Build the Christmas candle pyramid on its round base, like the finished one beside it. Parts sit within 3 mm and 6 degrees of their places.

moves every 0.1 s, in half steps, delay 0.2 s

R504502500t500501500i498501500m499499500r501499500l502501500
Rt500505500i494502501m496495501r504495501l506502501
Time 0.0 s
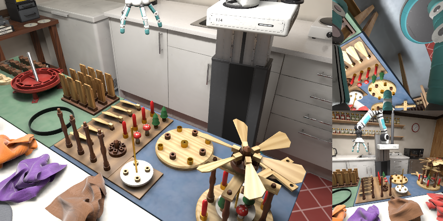C535 R468592544500600500588500452158t500410647i585472647m553573647r447573647l415472647e552462543

Rt500527507i481506505m488484505r512484505l519506505
Rt500532507i481506505m488484505r512484505l519506505
Rt500532505i481506504m488483504r512483504l519506504
Rt500532500i481506502m488483502r512483502l519506502
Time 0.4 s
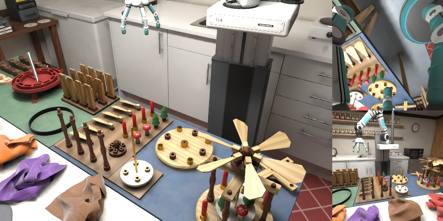C535 R468592543500600500588500452128t500433653i570477651m543560651r457560651l430477651e551462543

Rt500531497i481506501m488483501r512483501l519506501
Rt500524495i481506499m488484499r512484499l519506499
Rt500517494i481506498m488484498r512484498l519506498
Ri481506497m488484497r512484497l519506497
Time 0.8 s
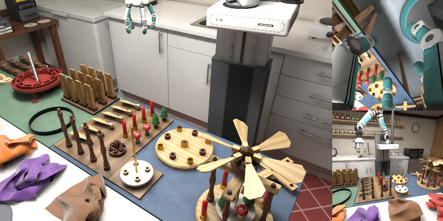C535 R468592543500600500588500452070t500471651i548484652m529540652r471540652l452484652e552462543

Ri483506496m490485496r510485496l517506496
Rt500501499i485505496m491487496r509487496l515505496
Ri488504497m493490497r507490497l512504497
hold
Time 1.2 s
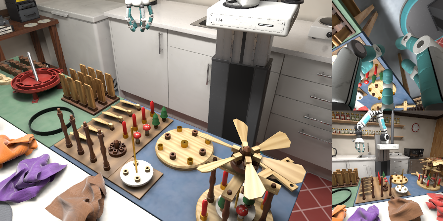C535 R468592543500600500588500452034t500480647i527491648m516522648r484522648l473491648e552462543

hold
R506500502
R507500503
R507498503
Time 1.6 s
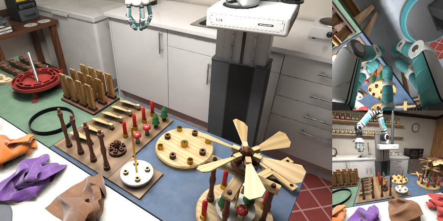C535 R468592543500600500588500452024t500480647i520494647m512516647r488516647l480494647e552462543

hold
hold
hold
B501497499
B503487495
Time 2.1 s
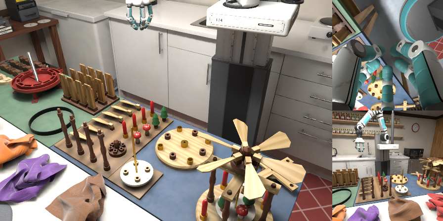C535 R469592544500600500588500452024t500480647i519494647m512516647r488516647l481494647e552462543

B507473490
B510460486
B512450484
B513444481
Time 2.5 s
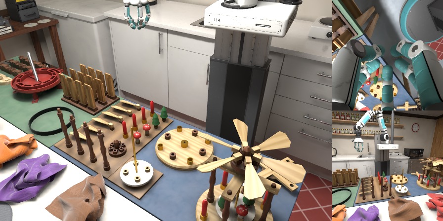C535 R462591546500600501586501450024t500480647i519494647m512516647r488516647l481494647e540462547

B515442478
B515443478
B514449481
B511459485
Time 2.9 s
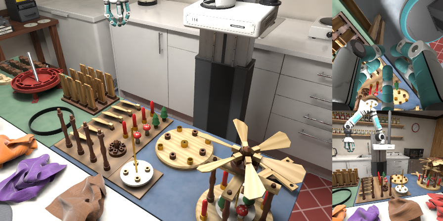C535 R437592562500600500583500445024t500480647i519494647m512516647r488516647l481494647e514463558

B508472489
B504486494
hold
hold
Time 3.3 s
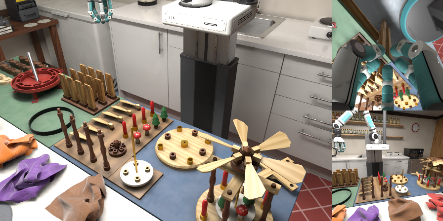C535 R420592573500600500581500441024t500480647i519494647m512516647r488516647l481494647e502462564

hold
hold
hold
hold
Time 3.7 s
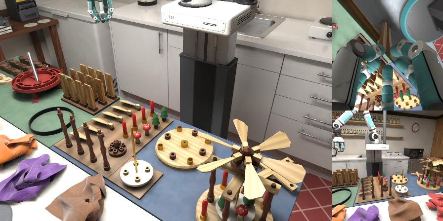C535 R422591572500600500581500441024t500480647i519494647m512516647r488516647l481494647e501463564

hold
hold
R504500501
hold
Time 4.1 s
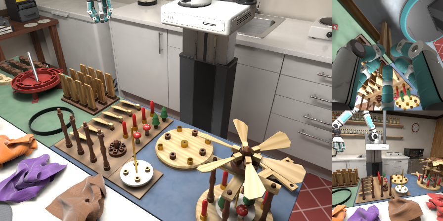C535 R421591573500600500581500441024t500480647i519494647m512516647r488516647l481494647e501463564

Re486516490
R503500503e491522489
Re495526490
Re495528490
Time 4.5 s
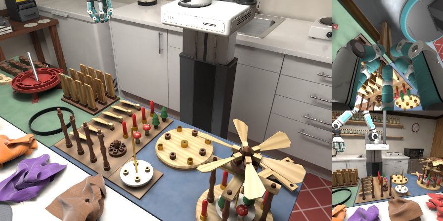C535 R421592572500600500581500441024t500480647i519494647m512516647r488516647l481494647e503464563

Re497534489
Re499538489
Re499540489
Re498540491
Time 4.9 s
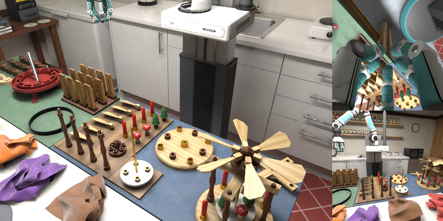C535 R421591572500600500581500441024t500480647i519494647m512516647r488516647l481494647e507470563

Re498540491
Re498542491
Re496542493
Re493540494
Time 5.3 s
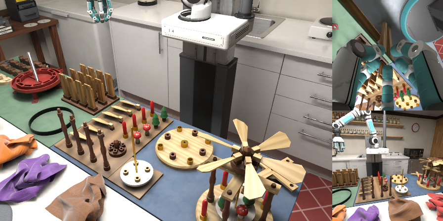C535 R421591572500600500581500441024t500480647i519494647m512516647r488516647l481494647e512478562

Re491534493
Re487530494
R501502502e485526496
Re482520497
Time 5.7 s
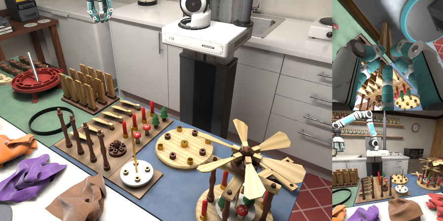C535 R421591572500600500581500441024t500480647i519494647m512516647r488516647l481494647e515484561

hold
hold
hold
hold
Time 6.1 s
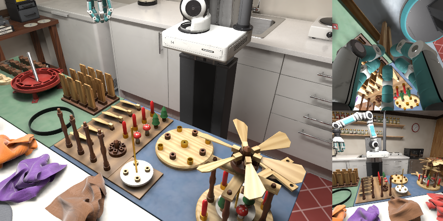C535 R421591572500600500581500441024t500480647i519494647m512516647r488516647l481494647e516486561

R505498495
R509492484
R516492459
R524496432500502500500
R529504413
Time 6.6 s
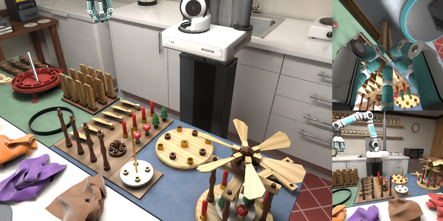C535 R422590569500600500581500441024t500480647i519494647m512516647r488516647l481494647e518486560

R532510403
R530512401498502499500
R530512401
R532512401498502499500
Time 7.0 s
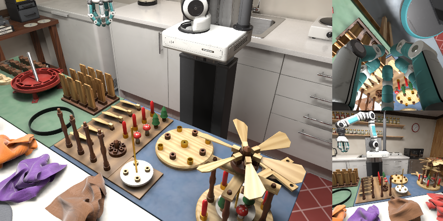C535 R427591552500600501581500441024t500480647i519494647m512516647r488516647l481494647e523485558

R532512401
R532512401498502501500
R530512401
R530512401498502499500
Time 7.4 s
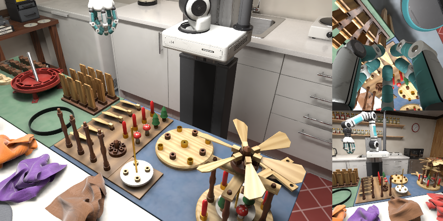C535 R434593527500600501580501439024t500480647i519494647m512516647r488516647l481494647e526485556

R530512401
R530512401498502499500
R530512401
R530512401498502499500
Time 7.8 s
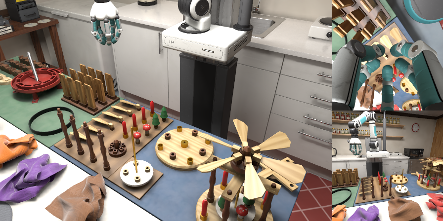C535 R441596505500600501579501438024t500480647i519494647m512516647r488516647l481494647e523485553

R530512401
R530512401498502499500
R530512401
R530512401498502499500
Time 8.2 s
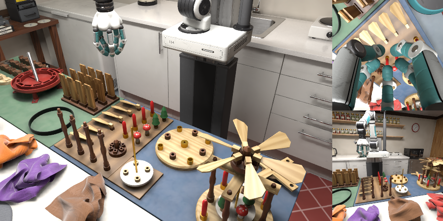C535 R447598482500600501578501437024t500480647i519494647m512516647r488516647l481494647e518487545

R530512401
R530512401498502499500
R530512402
R530512402498502499500
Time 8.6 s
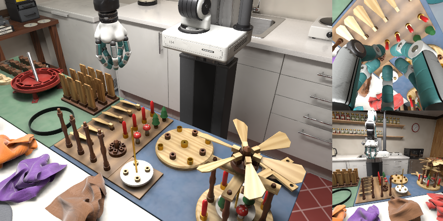C535 R454601460500600501577501436024t500480647i519494647m512516647r488516647l481494647e513490534

R530512402
R530512401498502501500
R530510402
R530510402498502499500
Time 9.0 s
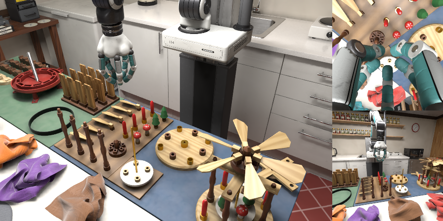C535 R460603437500600501576501435024t500480647i519494647m512516647r488516647l481494647e510496520

R530512402
R530512402498502499500
R529512404
R529514415
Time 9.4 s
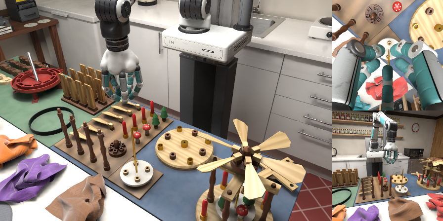C535 R467606415500600501575501434024t500480647i519494647m512516647r488516647l481494647e509506505

R524518430498502499500
R515518456
R507516481
R503508497
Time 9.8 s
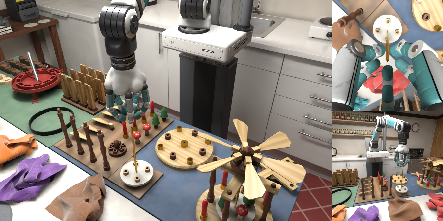C535 R472609396500600501574501433024t500480647i519494647m512516647r488516647l481494647e509518493

hold
hold
R499518504
R499536504
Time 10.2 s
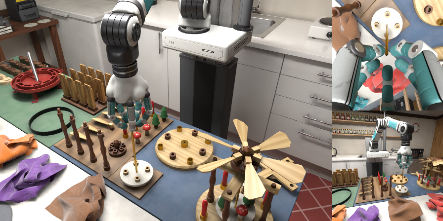C535 R473611395500600501574500433024t500480647i519494647m512516647r488516647l481494647e509519492

R499556504
R499566504498500501500
R500574506
R501570504
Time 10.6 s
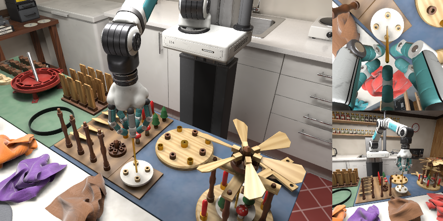C535 R473620394500600501574500433024t500480647i519494647m512516647r488516647l481494647e508522490

R501566504
R501556504
R500538506
R500520506
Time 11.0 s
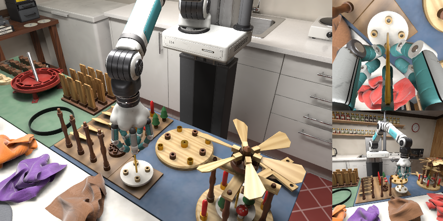C535 R473635394500600500574500433024t500480647i519494647m512516647r488516647l481494647e507528486

R501508504
hold
hold
Rt500504500i496501500m498497500r502497500l504501500
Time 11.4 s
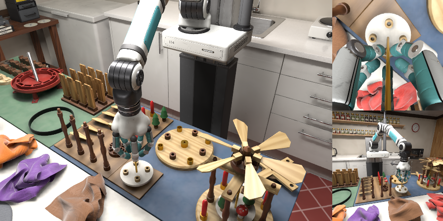C535 R473639394500600500574500433024t500480647i519494647m512516647r488516647l481494647e506529486

Rt500505500i495502500m497496500r503496500l505502500
Rt500505500i495502500m497496500r503496500l505502500
Rt500505500i495502500m497495500r503495500l505502500
Rt500505500i495502500m497495500r503495500l505502500
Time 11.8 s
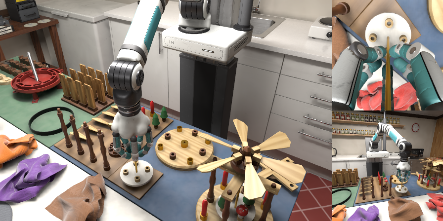C535 R473639394500600499574500433016t500484647i515495647m510513647r490513647l485495647e506529486

Rt500505500i494502500m496495500r504495500l506502500
Rt500505499i494502499m496495499r504495499l506502499
Rt500503500i498501499m495493501r505493501l508502501
Rt500502499i496502498l509503501
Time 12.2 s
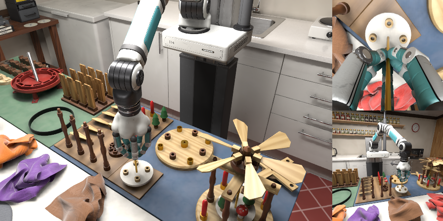C535 R472639394500600499574500433007t500489647i512496648m507510648r493510648l489496648e506529486

Rt500506497i491503495m495493494r505493494l509503494
Rt500509495i487504493m491490489r508489489l513505489
Rt500509494i487504492l512505488
Rm492491492r505492493l509504492
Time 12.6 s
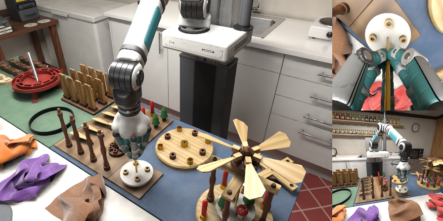C535 R473639394500600500574500433001t500490647i510497647m506506648r496506648l493497648e506529486

Rt500508495i487504492m493491493
hold
Rl509503495
hold
R500500506
R500492506t500509495i487504492m494491493r504493495l508503495
R504480507
R511466512t500507496i489503493m497493495r503496497l505502497
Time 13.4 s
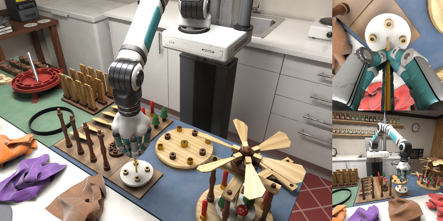C535 R473639394500600500574500433001t500490646i509497647m506506647r496506646l492497647e506529486

R526464524
R546470542m497494496
R563478555l507501496
R574484563
